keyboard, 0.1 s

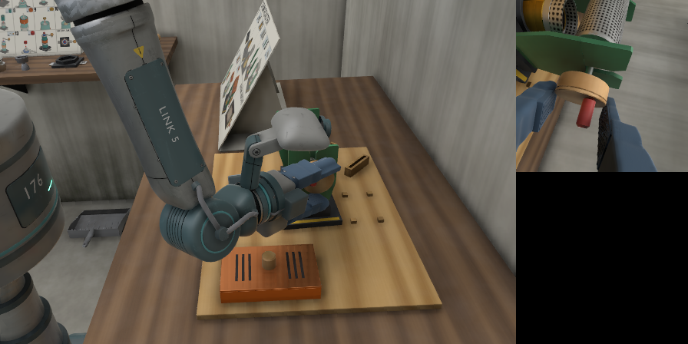R 97 368 563, 72 13 68, 17 -99 1, 52. Base. Camera 1362, -2 55 84, 100 4 0

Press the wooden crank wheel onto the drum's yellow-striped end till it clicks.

> x12
